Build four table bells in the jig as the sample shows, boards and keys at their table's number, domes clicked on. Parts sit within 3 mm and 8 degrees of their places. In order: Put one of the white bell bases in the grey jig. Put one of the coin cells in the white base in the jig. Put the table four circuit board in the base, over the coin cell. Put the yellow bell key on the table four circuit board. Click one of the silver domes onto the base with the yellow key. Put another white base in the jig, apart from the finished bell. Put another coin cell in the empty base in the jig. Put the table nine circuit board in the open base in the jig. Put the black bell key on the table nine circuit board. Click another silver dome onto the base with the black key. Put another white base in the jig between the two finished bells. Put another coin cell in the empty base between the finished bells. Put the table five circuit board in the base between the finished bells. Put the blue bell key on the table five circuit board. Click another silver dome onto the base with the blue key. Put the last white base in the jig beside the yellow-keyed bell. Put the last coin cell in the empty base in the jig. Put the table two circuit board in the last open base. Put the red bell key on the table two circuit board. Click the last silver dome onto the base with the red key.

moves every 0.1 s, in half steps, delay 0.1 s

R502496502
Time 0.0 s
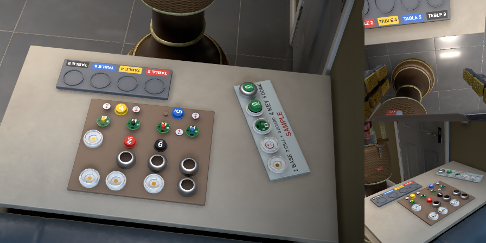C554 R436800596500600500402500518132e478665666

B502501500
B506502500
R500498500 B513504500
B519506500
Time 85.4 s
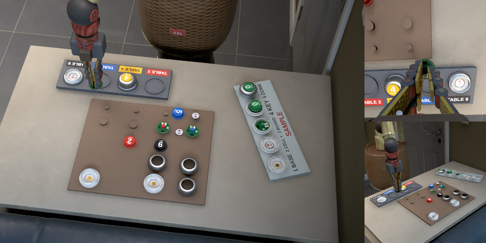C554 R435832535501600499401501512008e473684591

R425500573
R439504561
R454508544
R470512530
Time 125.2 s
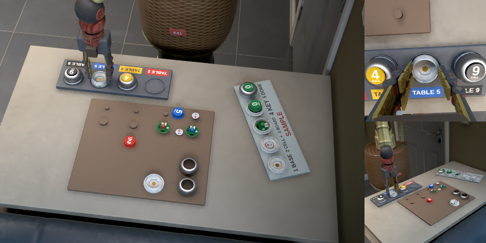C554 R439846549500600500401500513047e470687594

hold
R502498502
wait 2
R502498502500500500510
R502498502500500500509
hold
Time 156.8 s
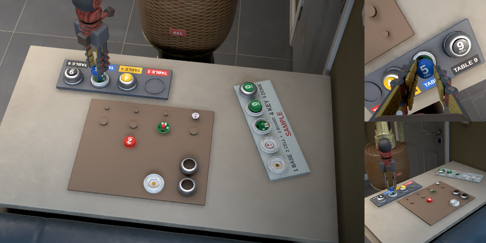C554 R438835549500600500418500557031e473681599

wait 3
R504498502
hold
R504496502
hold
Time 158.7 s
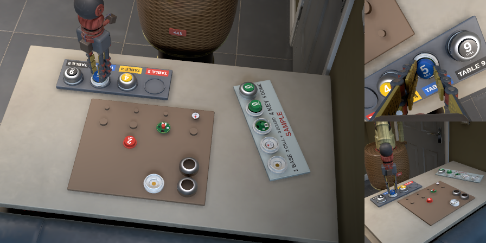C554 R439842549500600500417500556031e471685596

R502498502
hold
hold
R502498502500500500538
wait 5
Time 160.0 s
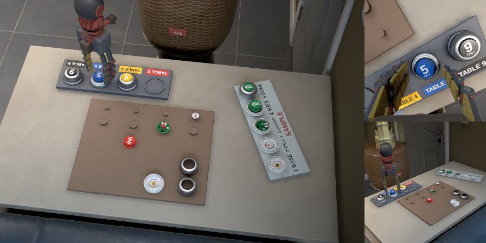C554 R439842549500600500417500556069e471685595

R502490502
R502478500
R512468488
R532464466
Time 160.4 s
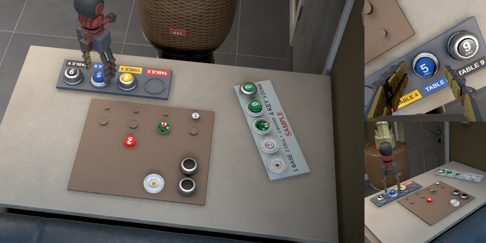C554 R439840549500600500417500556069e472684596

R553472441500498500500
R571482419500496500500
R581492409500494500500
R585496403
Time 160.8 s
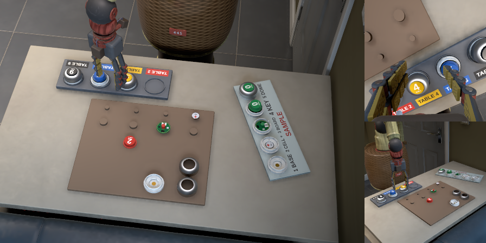C554 R451835535500600500416500555069e479683593

R585496405498494500500
R585498407498494498500
R583496407498494498500
R581496405498494498500
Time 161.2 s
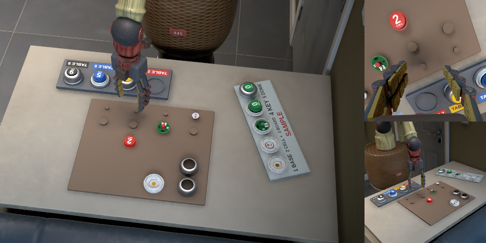C554 R468835515499600501414499552069e488686582

R583498405498492498500
R583498403498492498500
R581498405498494500500
R581496405498494500500
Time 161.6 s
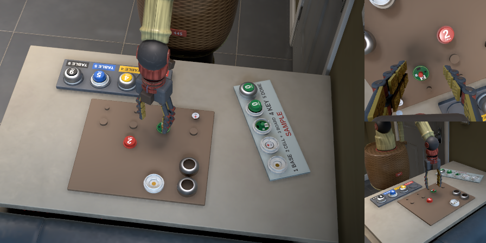C554 R486835495500600501412499547069e497693572

R577498411498494498500
R569498417498494498500
R559502431498496498500
R549506443498496498500
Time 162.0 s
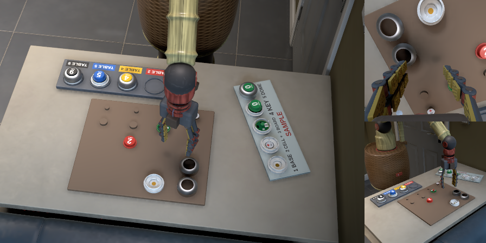C554 R502835476499600501410499543069e505702561

R536510460498496498500
R520516476
R510516490
R502512498
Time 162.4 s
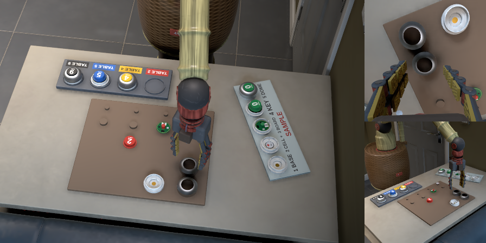C554 R509839468500600501409500542069e509709556

R500504500
hold
hold
R498498504
hold
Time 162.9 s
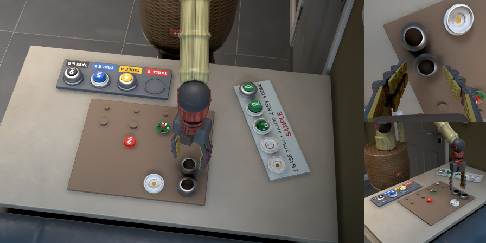C554 R510840468500600500409500542069e509711555

hold
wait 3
R496494502
hold
hold
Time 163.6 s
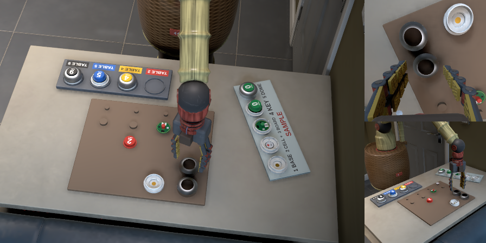C554 R509841468500600500409500542069e509711555

hold
R498504504
R498512506
R498522506
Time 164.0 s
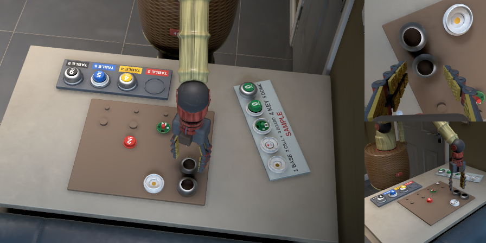C554 R509841468500600500409500542069e509711555

R498526504
R498526504
R498520504
R500512502
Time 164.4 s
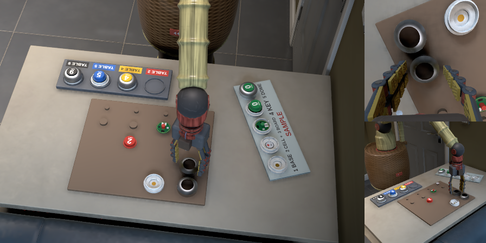C554 R509847468500600500409500542069e509714553

R500506502
hold
R498498504
hold
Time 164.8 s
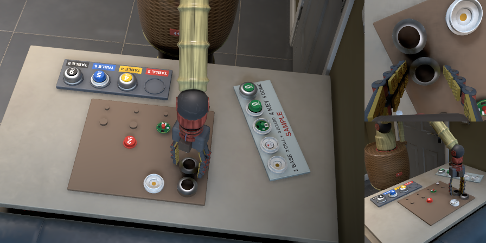C554 R509849468500600500409500542069e509716553

hold
hold
R500496502500498500475
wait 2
R498496502
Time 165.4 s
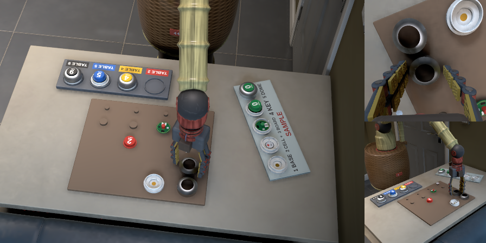C554 R509849468500600500409500541069e509716553

hold
hold
hold
hold
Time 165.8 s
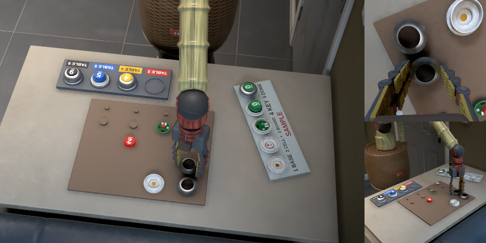C554 R509849468500600500409500541057e509716553

hold
hold
R498490502
R498476502
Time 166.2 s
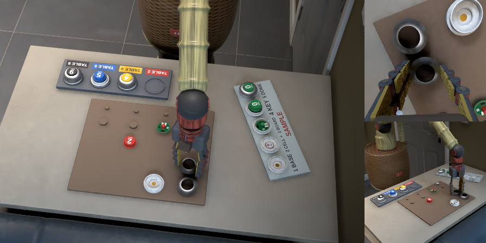C554 R509849468500600500409500541056e509716553

R496452506
R490430512
R472424534
R445434565
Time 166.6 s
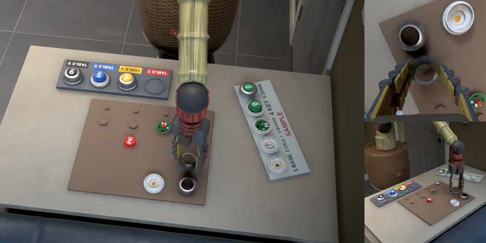C554 R508841469500600500409500541056e509710556

R421456591
R411478601
R411494603
R411500603
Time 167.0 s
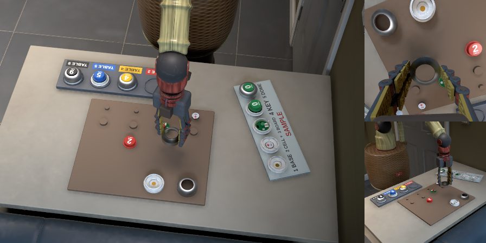C554 R494831485501600499409501541056e501696567

R411498603
R411496605
R409496605
R409498605
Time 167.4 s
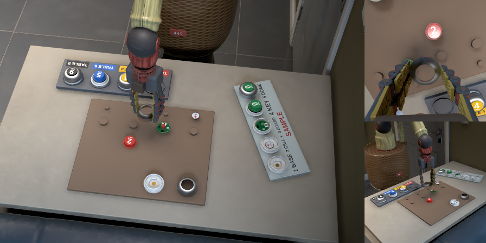C554 R476832506501600499409501541056e492687579

R409498603
R411498603
R415498599
R423500591
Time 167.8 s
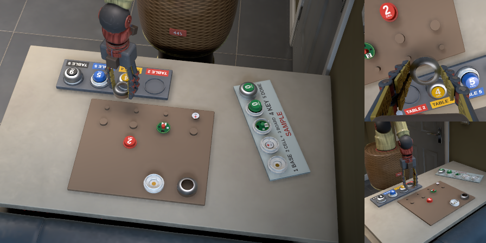C554 R457832528501600499409501541056e483682590

R433502579
R445502565
R459506548
R472512532
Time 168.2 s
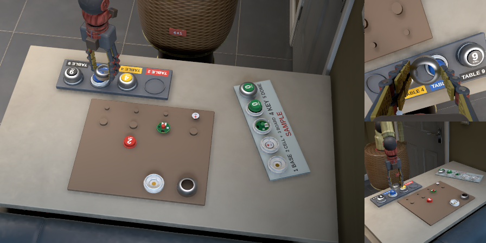C554 R442832544501600499409501541056e476680598

R484512518
R494510508
R500506504
R502502502
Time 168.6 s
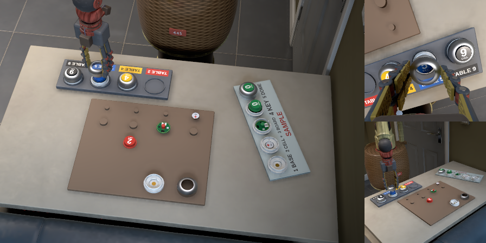C554 R438835549500600500409500541056e474681599

hold
hold
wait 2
R504498500
hold
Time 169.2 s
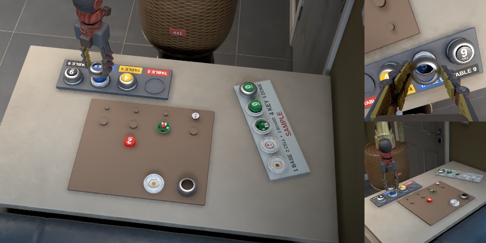C554 R438836549500600500409500541056e473682599

hold
hold
R502504502
R502512502
R502520504
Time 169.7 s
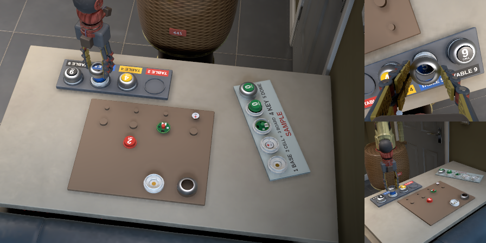C554 R438836549500600500409500541056e473682598

R502522502
R502522504
R502520502
R502516502
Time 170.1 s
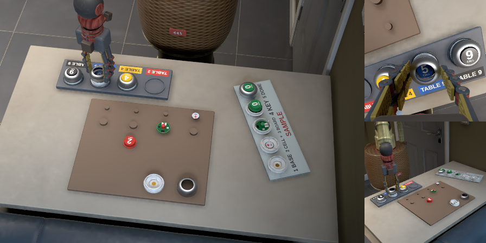C554 R438841549500600500409500541056e472685596

R502510502
R502506502
R502504502
R502506502
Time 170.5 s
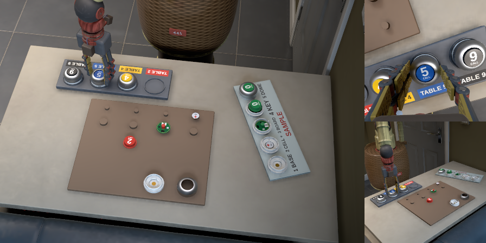C554 R439845549500600500409500541056e471687594

R502506502
R502508502
R502512502
R502516502
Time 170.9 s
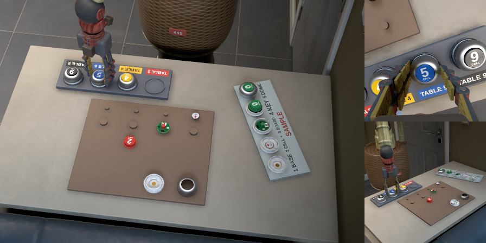C554 R439845549500600500409500541056e470687594

R502520504
hold
hold
R502510502
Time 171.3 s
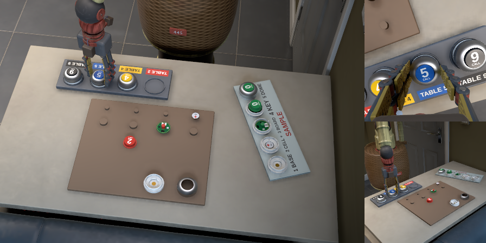C554 R439846549500600500409500541056e470688593

R502502502
hold
hold
R502496502
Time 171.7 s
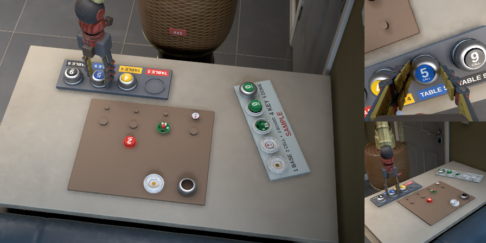C554 R439846549500600500409500541055e470688593

hold
hold
hold
R500496502500500500511
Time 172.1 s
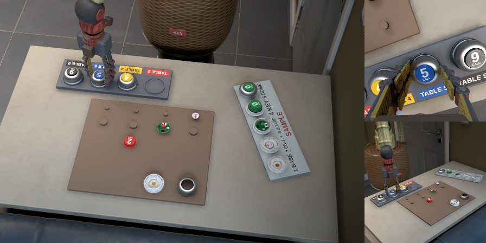C554 R439846549500600500409500541055e470688594

hold
hold
R502496502
hold
hold
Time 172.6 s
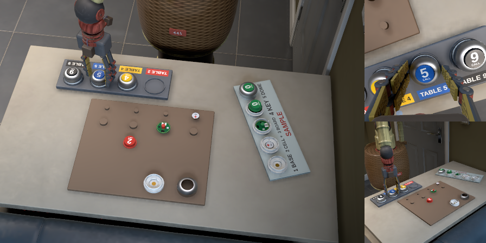C554 R438846549500600500409500541067e470687594

hold
R502490502
R502478500
R508460488
R516448470
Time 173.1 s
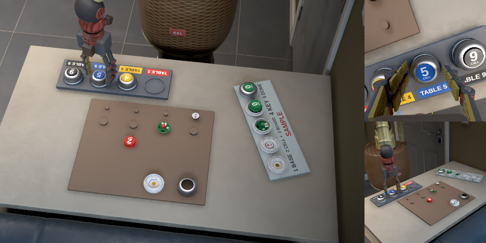C554 R439844549500600500409500541067e471686595

R531456438
R547474407500498500500
R555490387500496500500
R557496383
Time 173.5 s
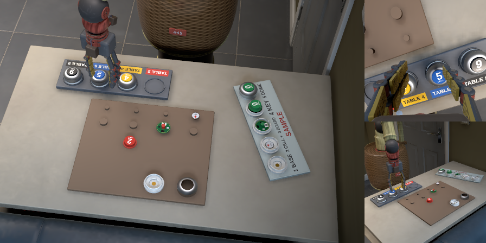C554 R444836537500600500409500540067e476684592

R557498385498496498500
R557496389498496498500
R555496387498496500500
R555498387498496500500
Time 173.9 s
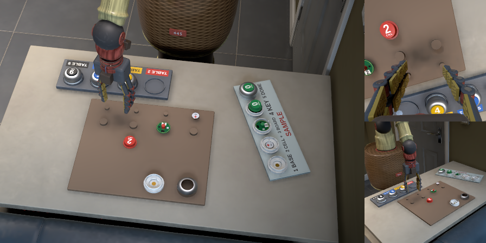C554 R456836512500600501408500538067e482690579

R555498385498494500500
R553496385498494498500
R553496387498494498500
R553498389
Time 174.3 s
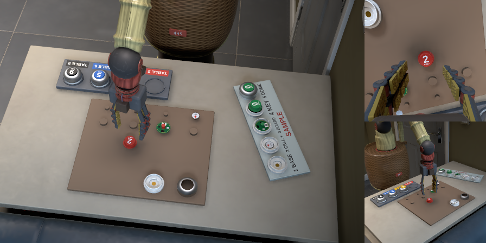C554 R468836488500600501406499535067e488700566

R551498395496496500500
R545500406496496500500
R537500422498496500500
R529504436
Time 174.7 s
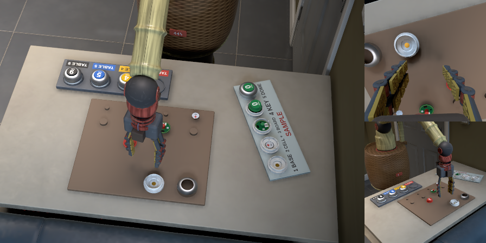C554 R479836465500600501405499532067e494712555

R520508456498498498500
R512514474
R504512488496498500500
R500508498
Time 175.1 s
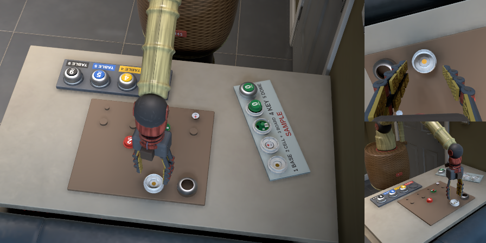C554 R484838455500600501405500530067e496722548

R500502502
R500500504
hold
hold
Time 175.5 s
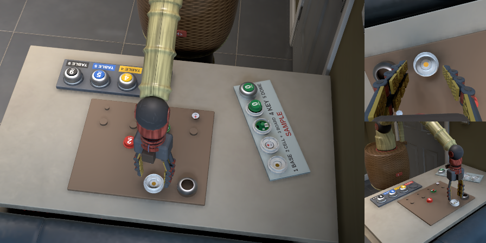C554 R484840454500600500405500530067e496723548

hold
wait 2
R496496504
hold
R496496504
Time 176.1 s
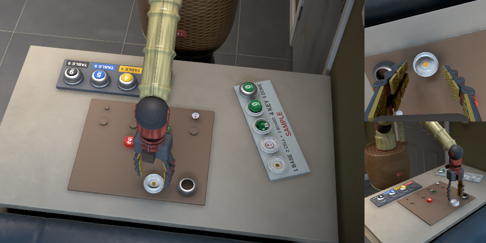C554 R484840454500600500405500530067e496723548

hold
hold
R498502504500500500494
R498508504
R498516504
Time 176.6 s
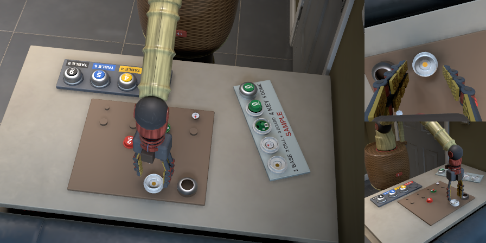C554 R484841454500600500405500530067e496723548

R498518502
R498520502
R500516502
R500510504
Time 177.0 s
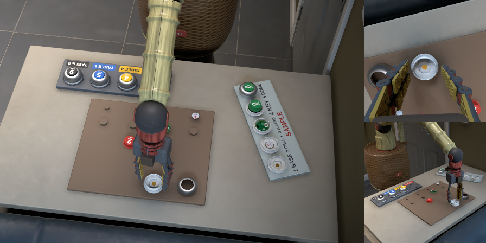C554 R484845454500600500405500530061e496726547

R500504504
R498500504
R498500504
hold
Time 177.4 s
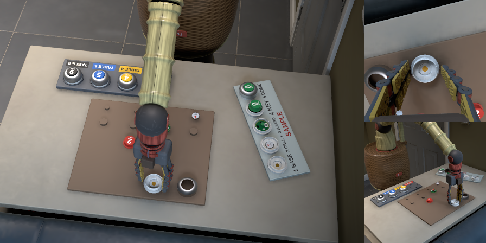C554 R484847454500600500405500530061e496727547

hold
hold
R500496502500500500480
hold
hold
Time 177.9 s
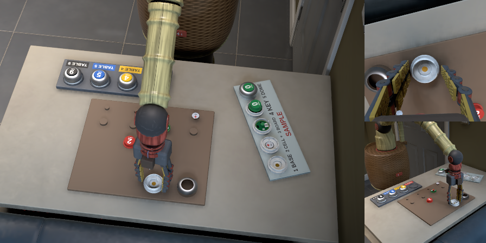C554 R484847454500600500405500530061e496727547

hold
hold
hold
R498496504
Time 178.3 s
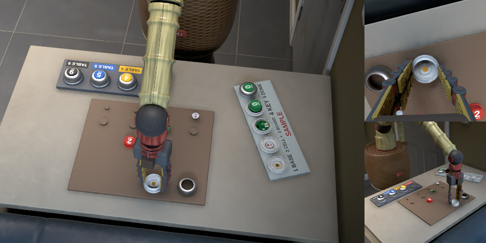C554 R484847454500600500405500530048e496727547

hold
R498496504500500498492
hold
R498494502500500500500
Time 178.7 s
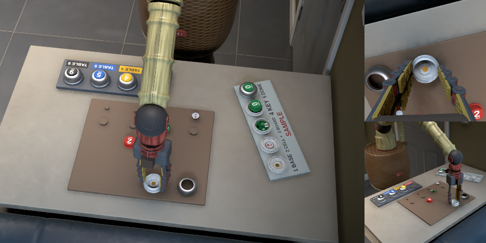C554 R484847454500600500405500530048e496727547

R498482502
R500466504
R500444514
R498432532
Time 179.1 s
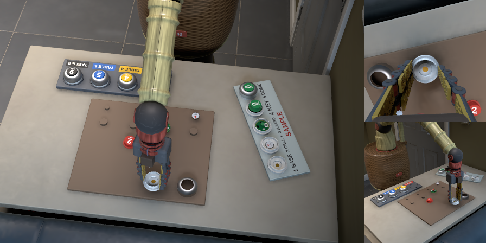C554 R484843455500600500405500530048e496725547

R497440568
R497460606
R497480626
R497488630
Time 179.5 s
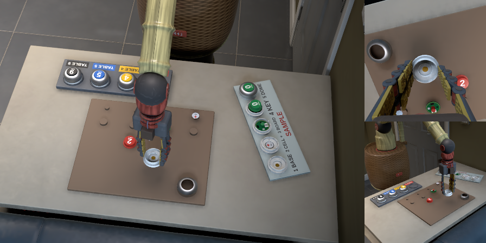C554 R484833471500600499405500530048e496708557

R497496630
R497498628
R497498628
R497498630
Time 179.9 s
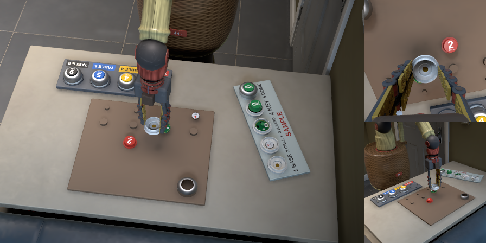C554 R483833497500600499405500530048e496693572

R497496630
R497496628
R497498618
R497500606
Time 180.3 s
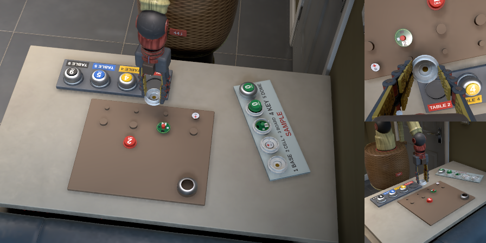C554 R483833524500600499404500530048e496682586

R499502586
R499504570
R499510550
R498512532
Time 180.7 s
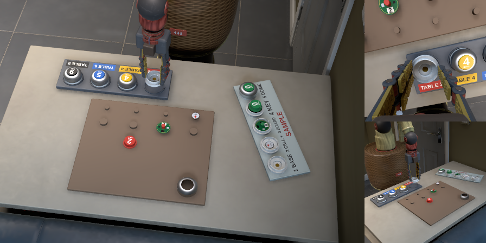C554 R483834541500600500404500530048e496677596

R498510516
R498508506
hold
R500500502
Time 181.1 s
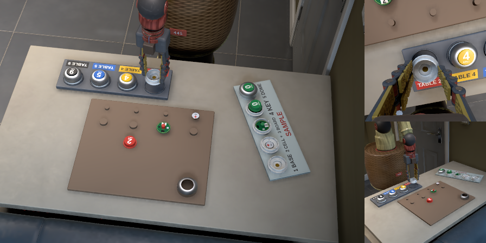C554 R482837544500600500405500530048e496678596

hold
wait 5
R500498500
hold
hold
